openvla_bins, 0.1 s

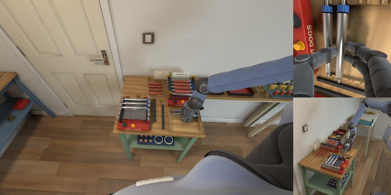R 273 125 963, 2 40 92, -5 92 -39, 16, tips 0 -23 176, 15 15 178, -15 15 178. Base. Head -19 51. Camera 869, 0 -63 -78

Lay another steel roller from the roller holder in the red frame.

121 121 118 128 128 128 2 128 128 128 128 128 128 128 128 128 128 128 128 128 128
